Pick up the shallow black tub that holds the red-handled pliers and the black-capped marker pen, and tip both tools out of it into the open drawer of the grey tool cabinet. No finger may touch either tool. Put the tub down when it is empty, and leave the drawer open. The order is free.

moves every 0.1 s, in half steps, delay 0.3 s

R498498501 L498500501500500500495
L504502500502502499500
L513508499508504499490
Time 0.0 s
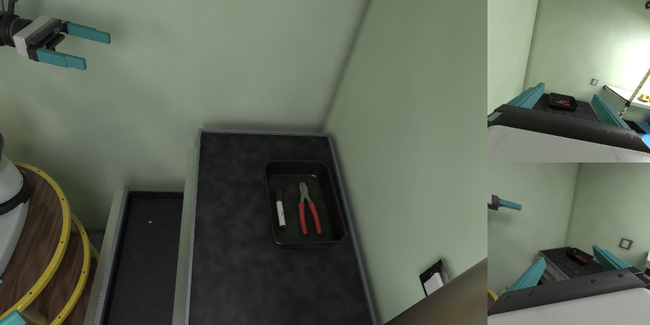C551 R424639292568507573569459440110e324592297 L430620419598507482483490402110e285606393

L527516498515508499500
L542522497520512497485
L552528495526516495500
L556532496528518496495
L560534494530518495500
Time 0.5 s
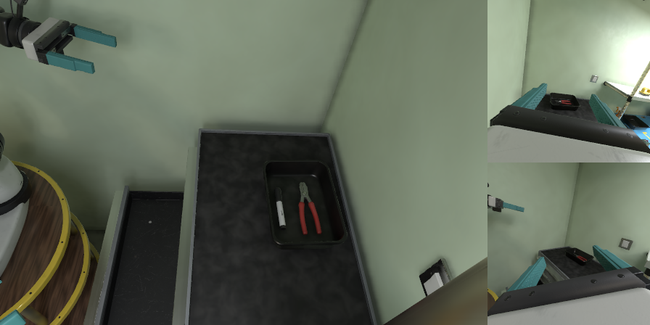C551 R424639292568507573569459440110e324592297 L436623419597508477477500403095e291602400

L560534494530518495495
L560534494531518497500
L558534495531520497495
L558534495530520495500
L559536497530518495496
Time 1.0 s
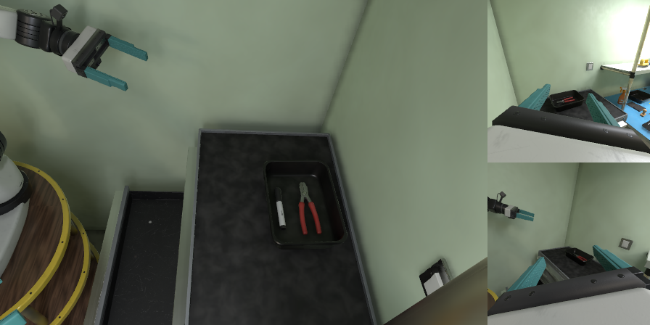C551 R424639292568507573569459440110e324592297 L453633417592514463461528412085e315593410

L559536497530518495500
L558534495532518494495
L556534496532518494500
L554534497530518495495
L554534497531518497500
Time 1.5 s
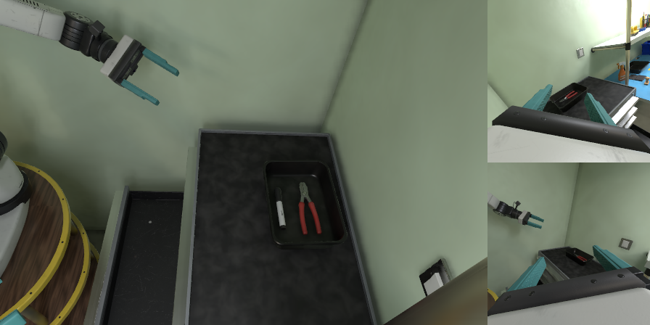C551 R424639292568507573569459440110e324592297 L471643416585523452448554434071e340590415

L554534497531518497495
L552534497530518495500
L552532497530518495495
L552532497530518495500
L551534498530518495495
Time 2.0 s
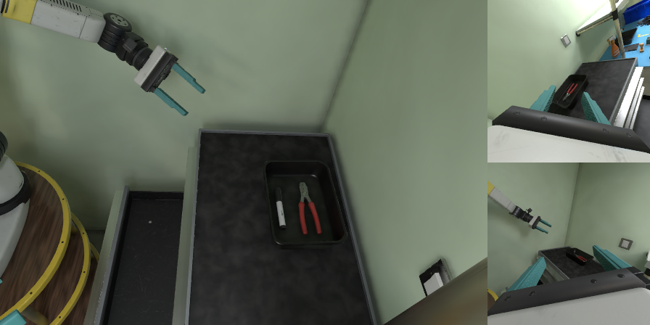C551 R424639292568507573569459440110e324592297 L486653415577535446441571463061e362592417

L549534499530518495500
L547532499533518496495
L546532497533518496500
L544530498530518495495
L544530498530518495500
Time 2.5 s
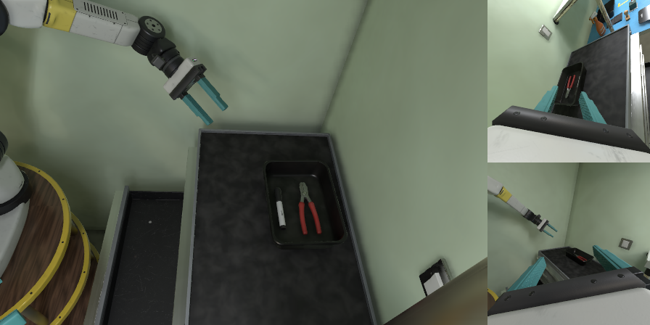C551 R424639292568507573569459440110e324592297 L501662415568549445440580497046e379598418

L543530501530518495495
L540532500530518495500
L539530500532518494495
L539528500532518494500
L537528501531516497500
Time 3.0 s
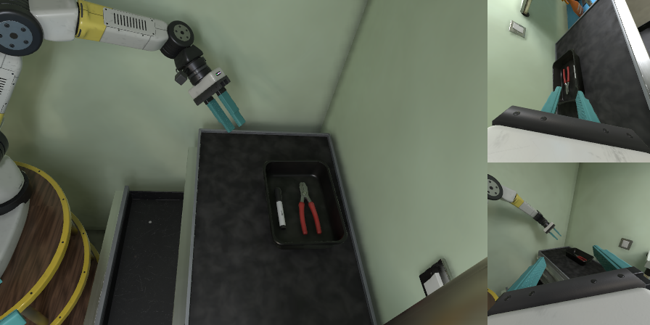C551 R424639292568507573569459440110e324592297 L514671414561562450446578531036e394605416

L535528502531516497500
L535528502530518495500
L532526501532520494500
L529526502532518494500
L527524503530518495500
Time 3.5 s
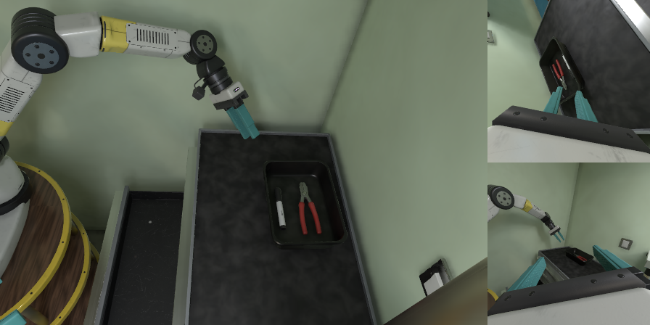C551 R424639292568507573569459440110e324592297 L524680414555573460457566561031e405613413

L527524503530518495500
L525524503532518494500
L522522502533518496500
L520520501531518497500
L518522502530518495500
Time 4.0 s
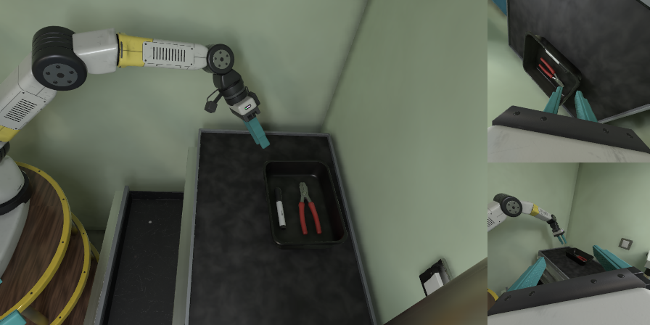C551 R424639292568507573569459440110e324592297 L533687415552581473473546585031e413620408

L514518503528516496500
L510514503525514497500
L507510502520512497500
L504508500514508497500
L501504502507504497500
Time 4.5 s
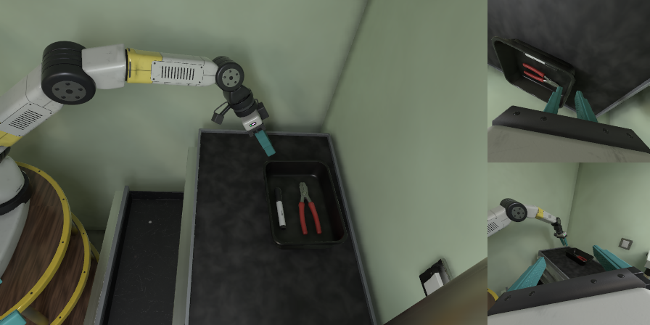C551 R424639292568507573569459440110e324592297 L537692415551585486487523596031e417624403

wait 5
L496498501
hold
L496498501
L496498501
hold
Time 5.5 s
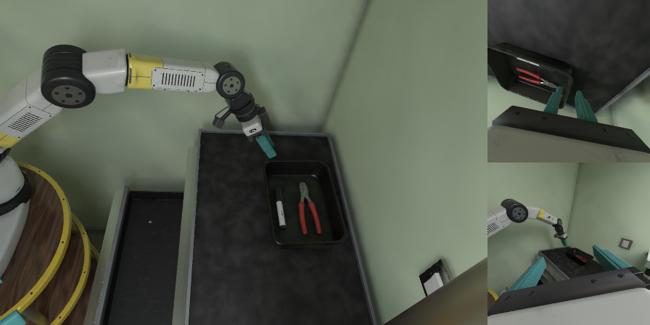C551 R424639292568507573569459440110e324592297 L538694416552585491493515599031e417624401

hold
L503506501
L510516498
L521530499
L532542499
L538554498
L539556496
L535552495
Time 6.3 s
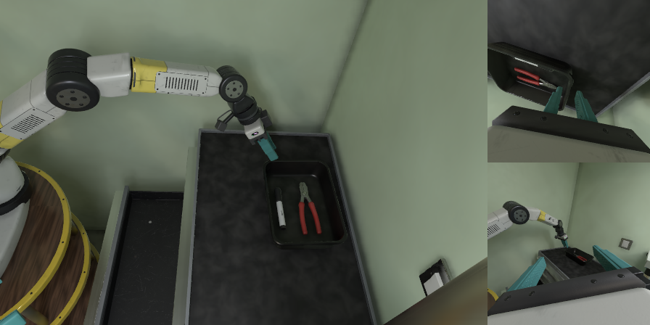C551 R424639292568507573569459440110e324592297 L542699415552585491493515599031e422630402

L526544496
L519534495
L514524497
L508514499
hold
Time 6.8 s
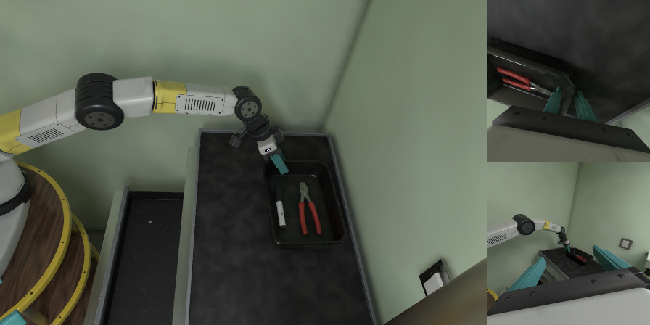C551 R424639292568507573569459440110e324592297 L552713414552585491493515599031e431645403

hold
L496498501500500500469
hold
hold
hold
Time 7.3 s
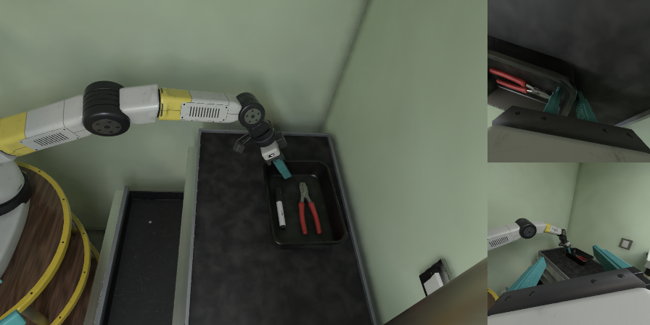C551 R424639292568507573569459440110e324592297 L554716414552585491493515599031e432648403

hold
hold
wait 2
L491482499
L482464498
L464444495498500501500e475448486
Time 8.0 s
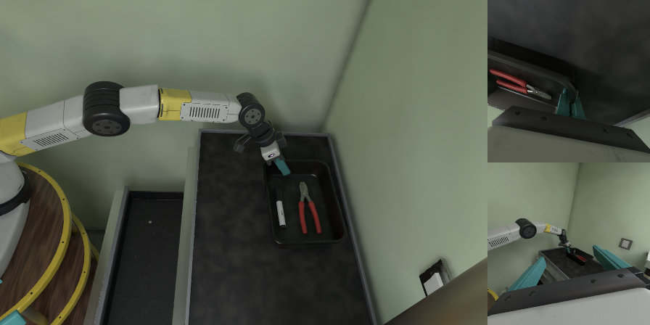C551 R424639292568507573569459440110e324592297 L554716414552585491493514599003e432648403

L441434490496502501500
L418434488494502502500
R496500501 L401444488496500506500
L395454488498500507500
L393460487499502509500
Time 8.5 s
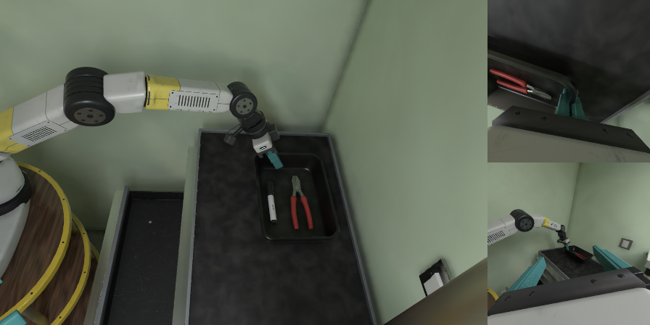C551 R424639292568507573569459440110e324592297 L544705413550586492494512599003e426636399

L390466486499502509500
L388470487499502509500
L386474488502502510500e424444492
L387478489502500510500e422450493
L386480488502500510500e422454502
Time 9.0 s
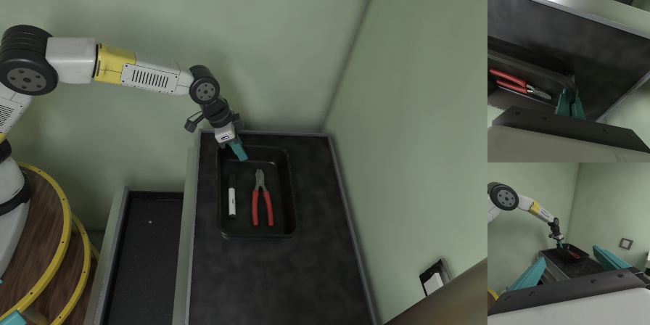C551 R424639292568507573569459440110e324592297 L512694409543590495495509599003e400607395

L386482488500500511500e418458510
L386484488500502511500
L386486488502502510500
L384486488504500509500
L384490488504500509500
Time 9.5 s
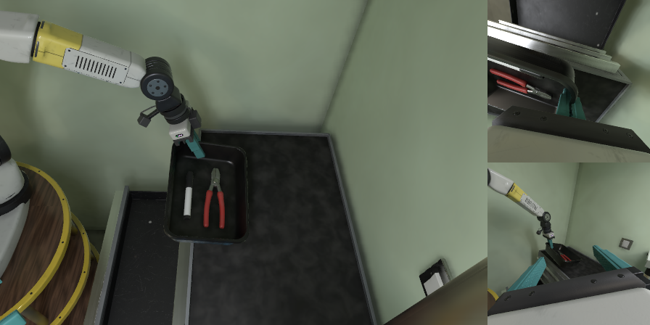C551 R424639292568507573569459440110e324592297 L481690406534594499495502600003e377594395

L384494488504500509500
L386498488504498511500
L397504488506496511500
L413508490505496509500
L437508492505496507500
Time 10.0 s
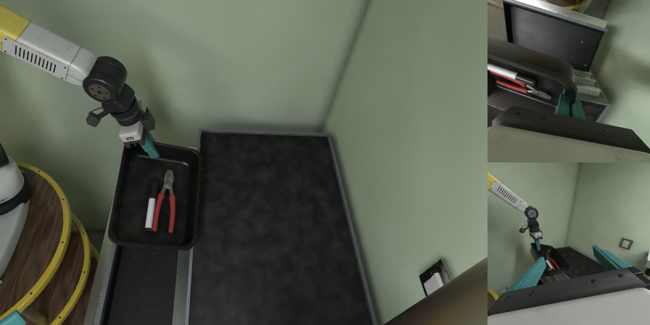C551 R424639292567507573569459440110e324592297 L453689403526596507495494600003e357590405

L457506495501498504500
L478502498499498503500
hold
hold
L499496498495500498500
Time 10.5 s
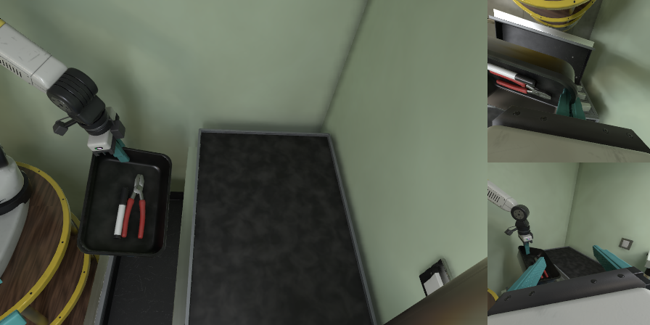C551 R424639292568507573569459440110e324592297 L436692401519597515493486599003e346590415

hold
L498496501
L497496503501500497500
L497496503507500497500
L497500503516500498500
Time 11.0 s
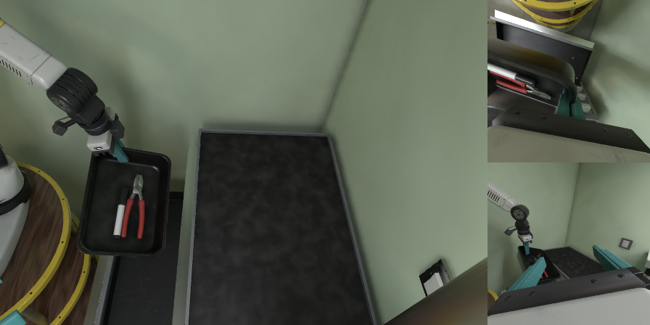C551 R424639292568507573569459440110e324592297 L436692401518597515493487599003e346590415

L497506508523500500500
L497520510528502500500
L498536511530502501500
L497554510532500501500
L497568510532500501500e565512383
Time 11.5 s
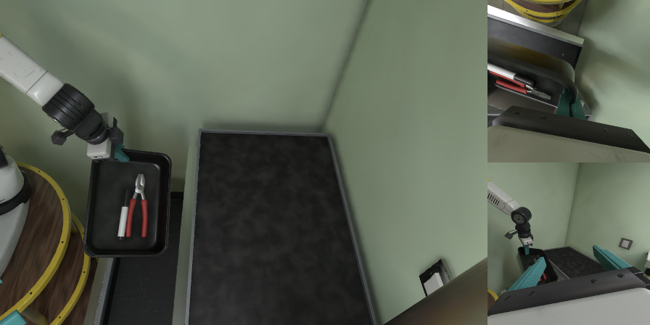C551 R424639292568507573569459440110e324592297 L436693403519593532492469595003e349589411

L497576510532502501500e572526363
L497582510534502500500e579544354
L495586510534502500500e584566350
L497586510532502501500e581588352
L497580510530502501500e572604362
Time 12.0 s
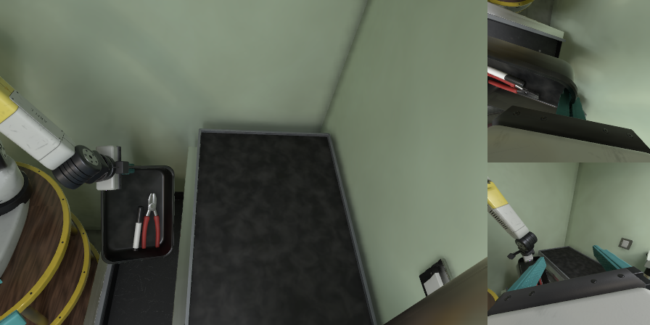C551 R424639292568507573569459440110e324592297 L436714406517574565492435575003e370595373

L497572508532502501500e562616376
L496558506532500501500e549618394
L494544507532500501500e538614413
L497524503532502501500e524598433
L497506499530502501500e514584448
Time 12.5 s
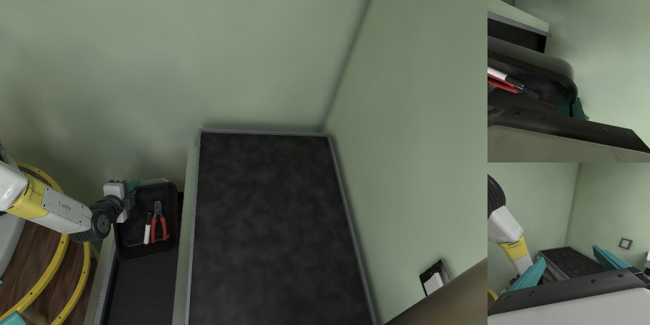C551 R424639292568507573569459440110e324592297 L436735408517546587493413548003e388625335

L497496493528500500500e505572457
L498492490528500500500e503568463
L498490490529502498500e502566467
L499488487529502498500
L499486485528500500500
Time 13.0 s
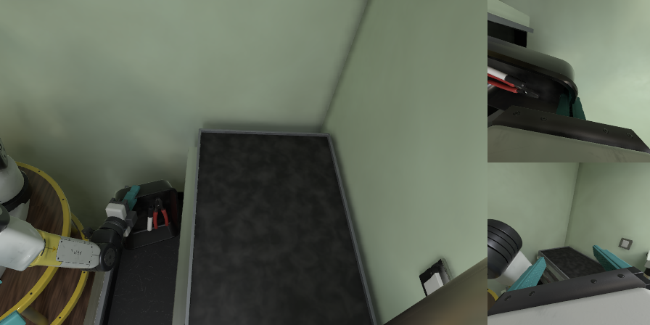C551 R424639292568507573569459440110e324592297 L435738407516521596495403522003e391643323

L499488485528500500500
L498492488530500499500
L499496487530500499500
L499500487528500500500
L498502490523500500500
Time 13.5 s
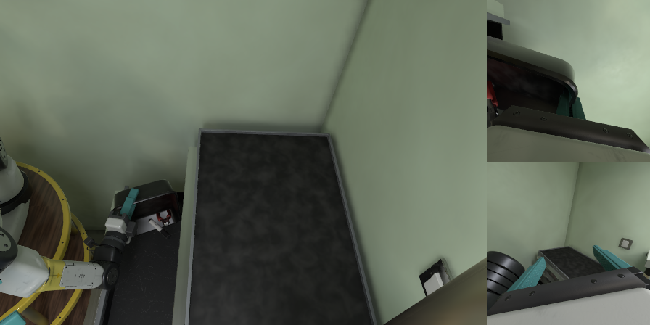C551 R424639292568507573569459440110e324592297 L436736403517491598495400492003e391664314

L497504493520500501500
L499504496515502501500
hold
hold
L498498501502498499500
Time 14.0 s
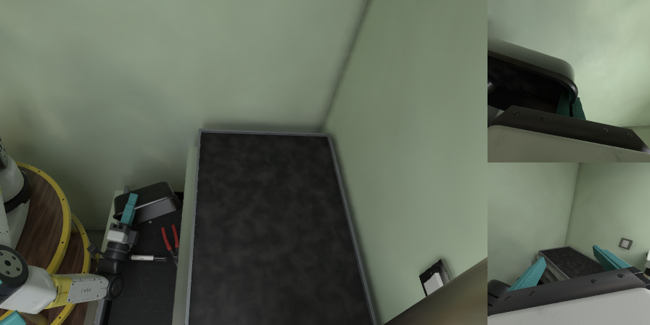C551 R424639292568507573569459440110e324592297 L436737400517472595496404473003e391677311

hold
L499498503502500499500
hold
hold
hold
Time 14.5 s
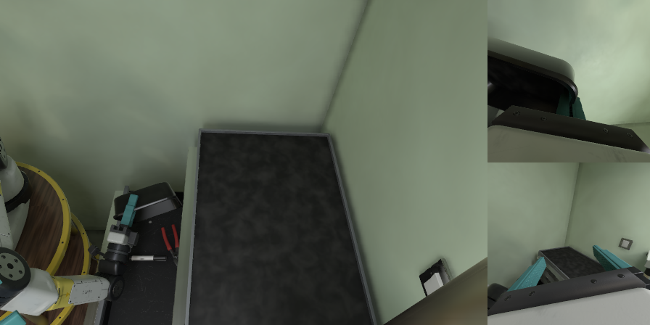C551 R424639292568507573569459440110e324592297 L436737400517470594496405471003e391680311

L499498503
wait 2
L497486503497496499500
L495472504491492499500
L495458504484488497500
L494444507479488495500
L493428509473488495500
L491416510468492495500
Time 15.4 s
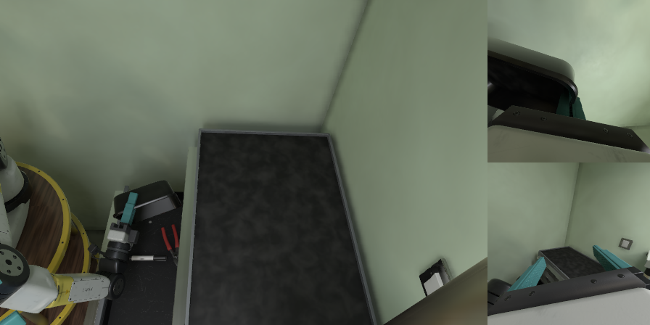C551 R424639292568507573569459440110e324592297 L436734400514474595497404474003e391675312

L491412510466496496500
L493414509466502496500
L493418511466506496500
L493420511466508496500
L495422510468510495500
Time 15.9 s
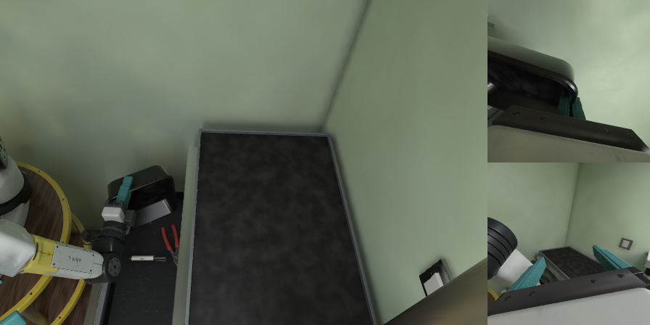C551 R424639292568507573569459440110e324592297 L434712402506505600495400506003e384629328

L497426510468512495500
L499430509468514495500
L502432510469514497500
L504438511469514497500
L507442508466514496500
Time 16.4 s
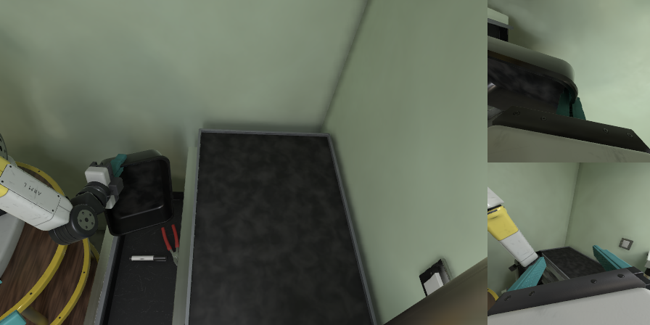C551 R424639292567507573569459440110e324592297 L433693404515534593493407535003e368602353

L514444508466514496500
L520448507467512498500
L531456508467512498500
L541464506466510496500
L558474506464508495500
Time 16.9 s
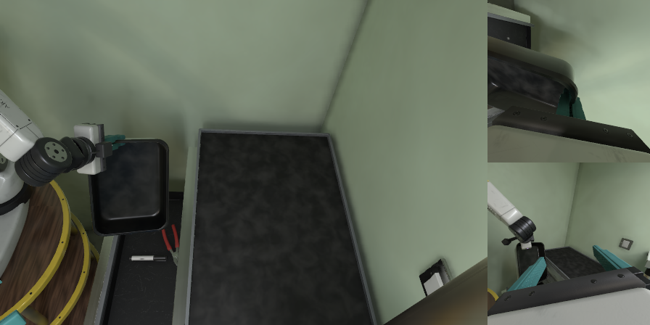C551 R424639292567507573569459440110e324592297 L436675406529564572499425567003e351589401

L574484504464506495500
L588500505466504496500
L598514505470502494500
L603526506474500493500
L603532506476498492500
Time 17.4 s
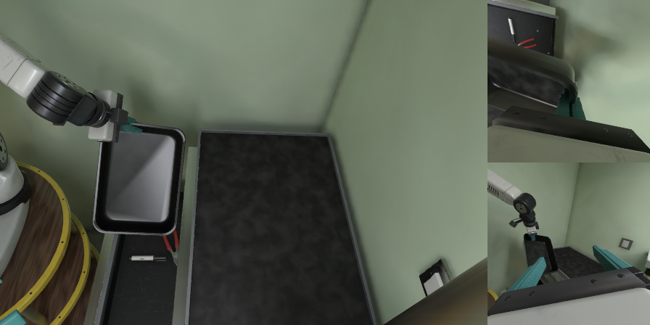C551 R424639292568507573569459440110e324592297 L452669408535583544504452587003e350589408

L601536507477498491500
L599540507477500491500
L599542507478498493500
L598544505478498493500
L598544504476498494500
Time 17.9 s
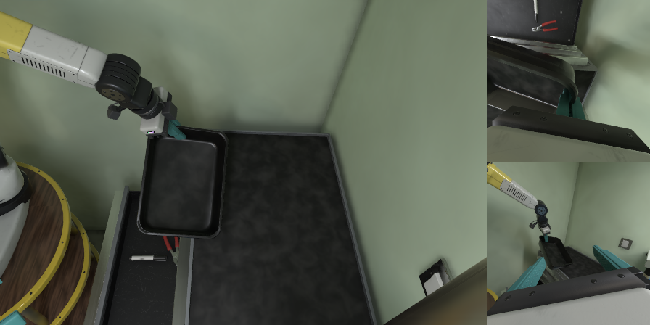C551 R424639292568507573569459440110e324592297 L480677409539589524501473596003e371593390

L598542505476498492500e595550513
L598542505477498491500
L599540503479496491500
L599540503480496493500
L598540505480496493500
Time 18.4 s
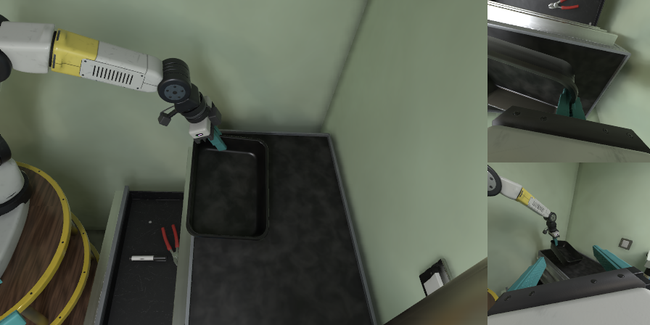C551 R424639292568507573569459440110e324592297 L508688411544590507499493600003e397605392

L598542505482496492500
L596546504486496492500
L588552505489498493500
L577554505492498495500
L557552504494496496500
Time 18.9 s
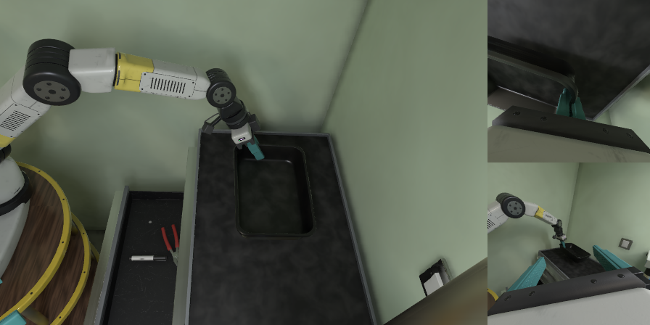C551 R424639292568507573569459440110e324592297 L533698413549587496495507600003e415621398

L537548501494498496500
L519538499
L506528500
L501514497
hold
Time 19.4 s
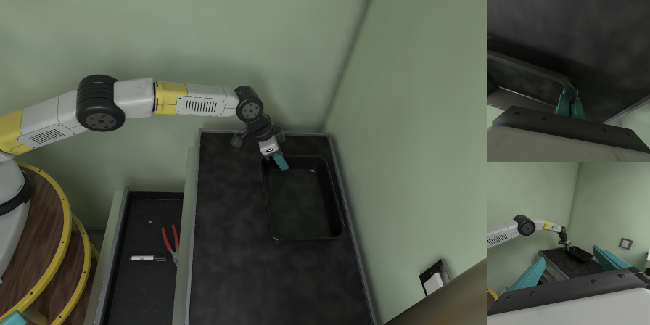C551 R424639292568507573569459440110e324592297 L552711414552585493493512599003e430644403

hold
L496498501498498501500
hold
L496498500497500499500
hold
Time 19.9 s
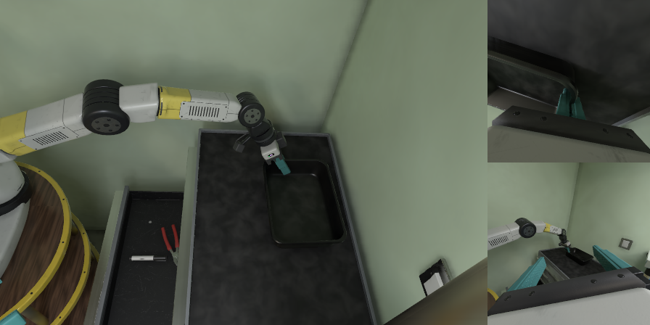C551 R424639292568507573569459440110e324592297 L553716414552585492493514599003e432647403

hold
hold
L498498501
L498498501500500500540
L498498501500500500540
L498498501498500501540
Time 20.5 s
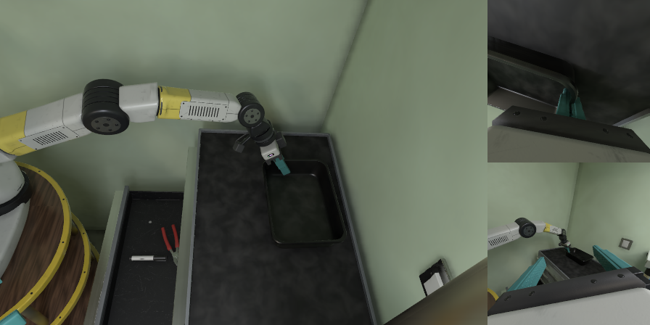C551 R424639292568507573569459440110e324592297 L553716414552585492493514599003e431647404

L496498501498500501540
L496498500500500500540
L496498500500500500540
L496498501498500501540
L496498501498500501540
